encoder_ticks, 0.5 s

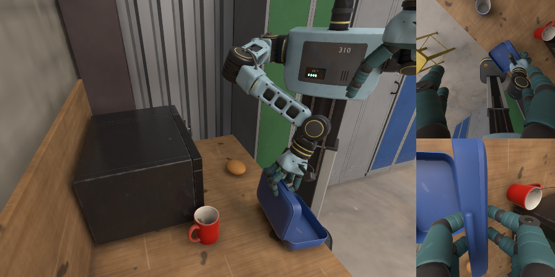R joints 91 9 -114 86 -107 83 -47, 503 -62 174, 27 -33 -91, 57 -71 42, 0, tips 19 -9 128, 19 6 127, -19 6 127, -19 -9 128. L joints 132 9 -127 48 -42 100 -61, 559 128 522, 0 0 -100, 0 -100 0, 112, tips 19 66 131, 19 -66 131, -19 -66 131, -19 66 131. Torso joints 874. Camera 1085 33 675, -76 -42 -49, -47 88 -3
3082,2148,752,3023,827,2989,1511,0,19,-9,128,19,6,127,-19,6,127,-19,-9,128,3545,2149,606,2589,1567,3185,1356,112,19,66,131,19,-66,131,-19,-66,131,-19,66,131,874

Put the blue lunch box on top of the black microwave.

3178,2161,830,3119,907,3096,1532,0,19,3,122,19,-11,117,-19,-12,116,-19,13,115,3545,2149,607,2590,1567,3184,1357,112,19,66,131,19,-66,131,-19,-66,131,-19,66,131,874
